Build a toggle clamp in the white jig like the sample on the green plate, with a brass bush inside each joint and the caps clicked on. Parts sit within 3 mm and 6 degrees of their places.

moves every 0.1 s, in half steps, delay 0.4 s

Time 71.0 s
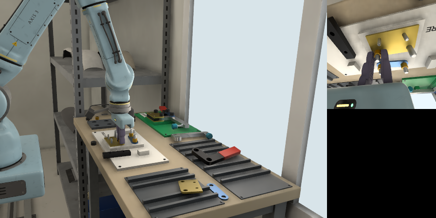C514 R467585478500600500457500590014e435460467

hold
hold
hold
hold
hold
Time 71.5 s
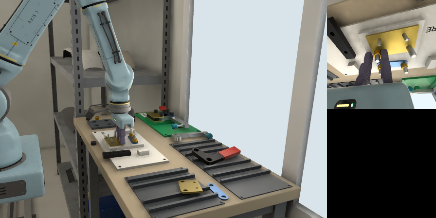C514 R467585478500600500457500590024e435460467

hold
hold
R499484502
R498470507500498500500
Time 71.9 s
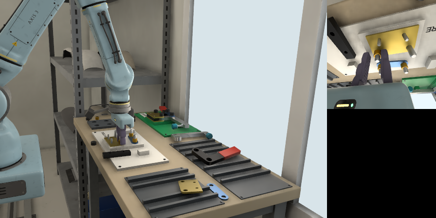C514 R467585478500600500457500590023e435460467

R488460524500488500500
R479464545501476498500
R464474576503464495500
R452488601503454495500
R445498614503450497500
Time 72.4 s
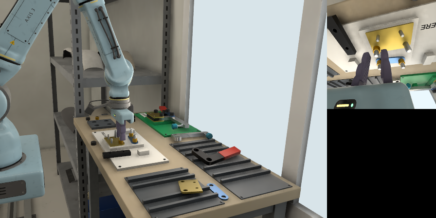C514 R466580480500600500454500589023e430457466

R445504614505450497500
R445504614505450497500
R445504614505450497500
R443504614505450497500
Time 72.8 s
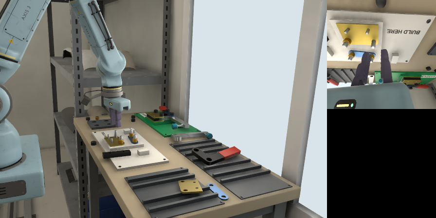C514 R457577500503600503429500570023e423456472

R443504614508450498500
R445504615508450498500
R445506614506450498500
R444510612506450500500
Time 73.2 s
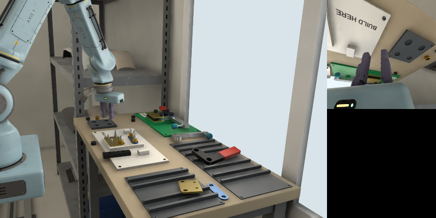C514 R443578528504600508406501534023e420459483

R448516602506454500500
R465526573506466500500
R478532543504478501500
R492520517502488499500
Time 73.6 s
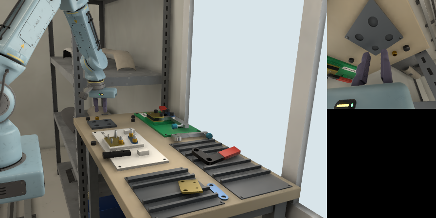C514 R432579549500599513400500501023e419464494

R499506504502496499500
hold
hold
hold
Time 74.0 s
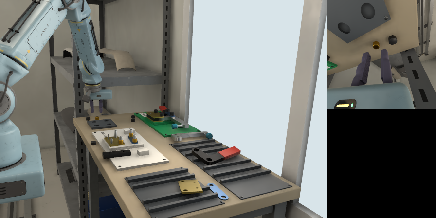C514 R427584560498599515402500482023e421470501

R502512499
R506524498
R504532501
R503530503
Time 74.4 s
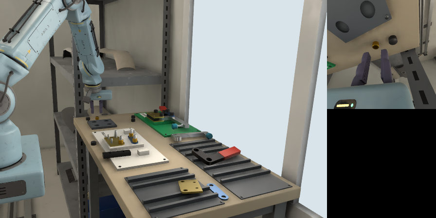C514 R427584560497599516402500482023e422470501

R501518502
hold
hold
R500500500500500500477
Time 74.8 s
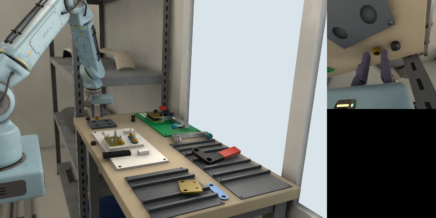C514 R428591560497599516402500482023e423474505

hold
hold
hold
hold
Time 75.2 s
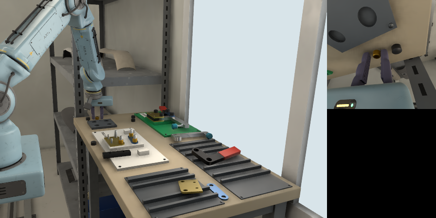C514 R428591560497599516402500482022e423474505

hold
R501482498
R506464490
R517456463
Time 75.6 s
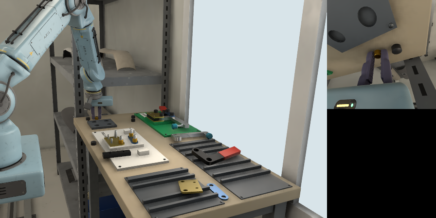C514 R428591560497599516402500482014e423474505

R529460430
R542468406
R547478395498500501500
R550484390
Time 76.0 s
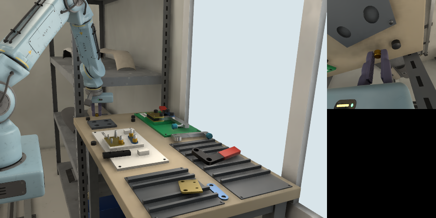C514 R429585557498599516402500482014e423470499

R548484390
R548484390e512476418
R548484390e508478419
R550484390
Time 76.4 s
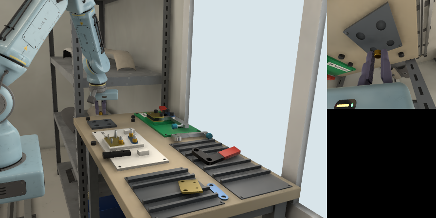C514 R439579535497599516402500482014e428462482

R549486392498500501500
R547494393
R544500400
R533514427
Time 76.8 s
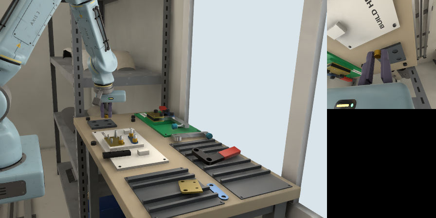C514 R451575509497599516402500482014e430457464

R518524458
R508518483
hold
hold
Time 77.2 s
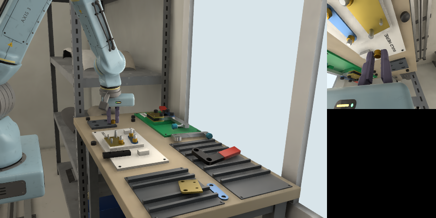C514 R459577491497599515402500482014e433456450

hold
R502506501
R504510501
R502516501
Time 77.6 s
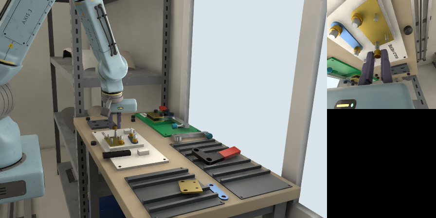C514 R459578489497599515402500482014e435457450

R500520500
R499528498
R500528500
R498518501
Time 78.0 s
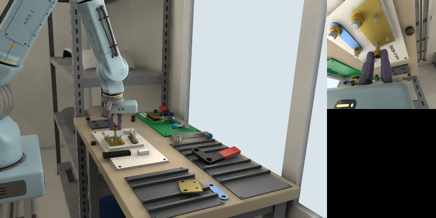C514 R460581490497599515402500482014e436459451

hold
R499500498
hold
hold
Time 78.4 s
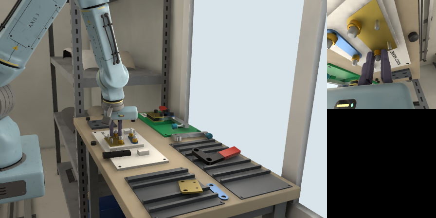C514 R460585490497599515402500482014e441461453

R500500500
R500500500500500500510
R500500500500500500509
hold
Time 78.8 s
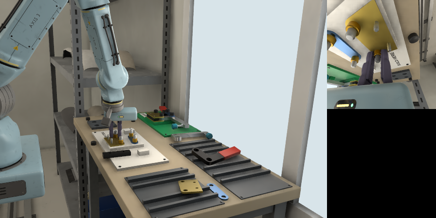C514 R460585489497599515402500482014e441461453

hold
hold
hold
R498484501
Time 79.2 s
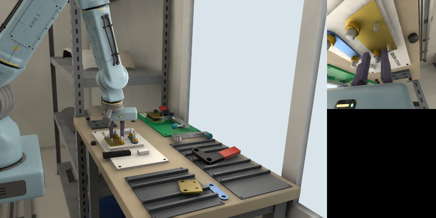C514 R460585489497599515402500482023e441461453

R497468497500506500500
R503462479496534501500
R510468460494562502506
R516478448492576502500
R517490440492578502500
R518500435491578504500
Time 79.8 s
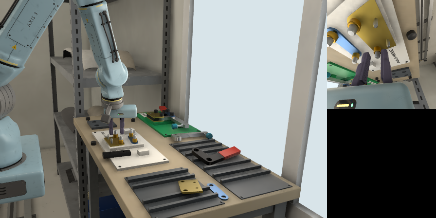C514 R459581489498599515401500487023e435458451

R518506433491578504500
R517512438493578506500
R516518442495576505500
R513526453495566505500
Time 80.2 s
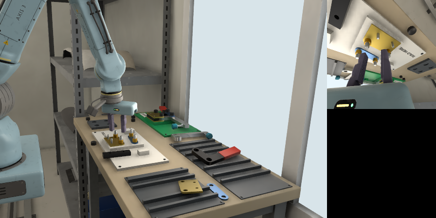C514 R463577477503600509409499542029e428454452

R507532469495552505500
R505522486497530503500
R501508496
hold
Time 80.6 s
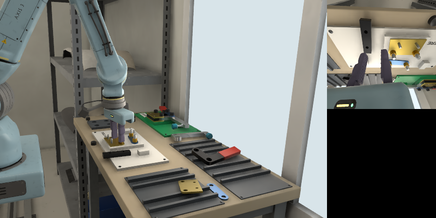C514 R466580464502600503447499585029e432456453

hold
R499510502
R497520503
R499524502
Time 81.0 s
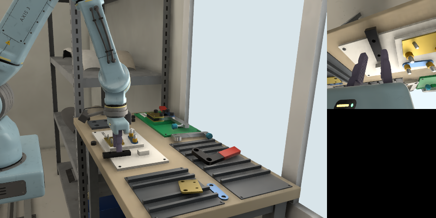C514 R467584461500600501464499593029e435458455

R500524500
R500516500
hold
hold
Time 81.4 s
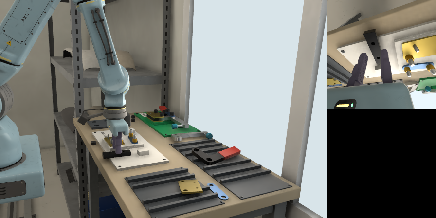C514 R466587462500600501464500593029e438460456

R500500500500500500470
hold
hold
hold
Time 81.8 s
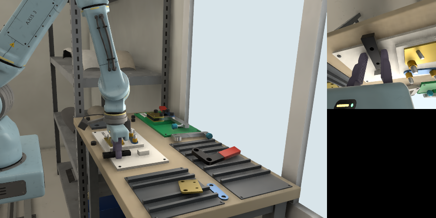C514 R466589462500600501464500593029e440461456

hold
hold
hold
hold
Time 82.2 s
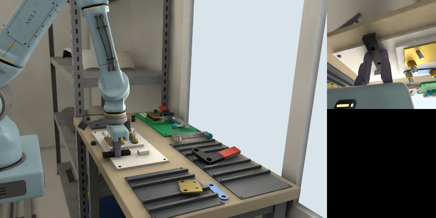C514 R466589462500600501463500593019e440461456

R498480501501512502500
R499462502500526500500
R497458513500548500500
R494464526500568500500
R493470535500576500500
R490476540500576500500
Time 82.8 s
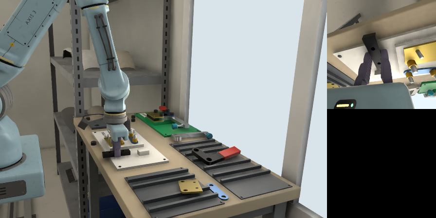C514 R466587462500600501470499595019e436459456

R490482542500578500500
R491486544500578500500
R489492544500578500500
R489498544500578500500
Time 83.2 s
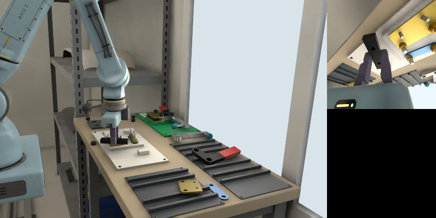C514 R465579467501600500519500598019e427456464

R490512534500570500500
R493524520500558500500
R498518509500534500500
hold
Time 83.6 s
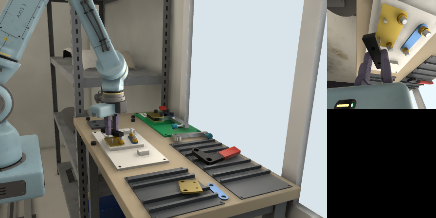C514 R463577477500600499570500571019e421456474

hold
R500500500
hold
R499504502501500502500
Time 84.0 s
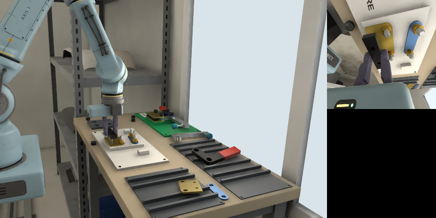C514 R461580481500600499591500542019e421458480

R497506503501498502500
R497510503
R498512501500500500500
R500518500500502500500
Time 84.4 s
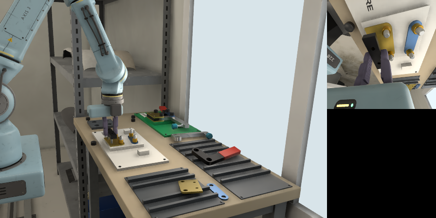C514 R461580481500600499591500542019e422458480

R500522500
R499514498
hold
hold
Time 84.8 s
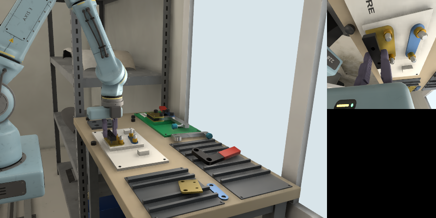C514 R461583481500600499591501543019e424460481

hold
R500500500500500500510
R500500500500500500508
hold
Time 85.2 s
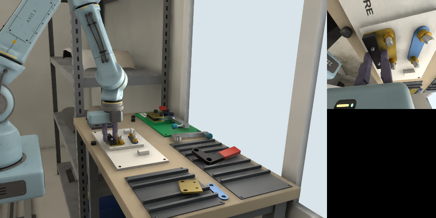C514 R461586481500600499591501542019e426461481

hold
hold
hold
R505484503500496500500
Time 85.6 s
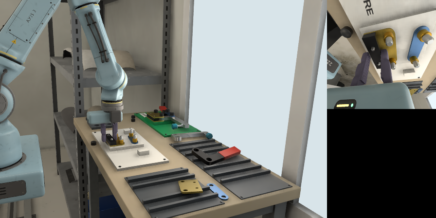C514 R461586481500600499591501542027e426461481

R512468507500488500500
R539462523500468500500
R572464539500448500507
R597478553500436500500
R606492557500432500500
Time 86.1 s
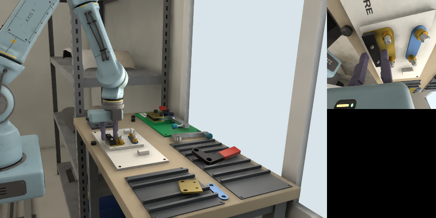C514 R463581482500600499587501549027e424459480

R613500562500428500500
R611502562500428500500
R609504563499428498500
R609506561501430498500
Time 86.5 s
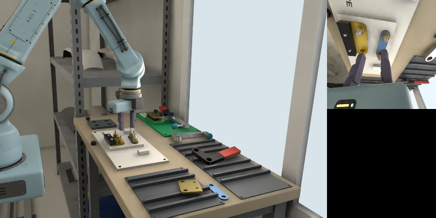C514 R481577492500600499560501580034e430463482

R606512559502432499500
R601520554500434500500
R570530540500448500500
R539534523502466499500
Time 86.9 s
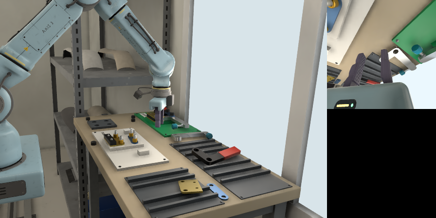C514 R505578506500600499510501599034e446475485

R515524511502484499500
R505510503
hold
hold
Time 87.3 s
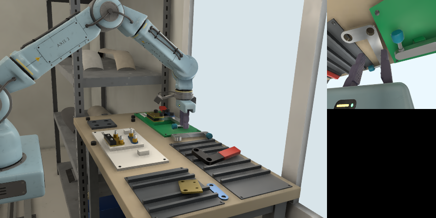C514 R521583515499600500471500596034e458489486

R500512500502500499500
R500522500
R502526499
R502520499
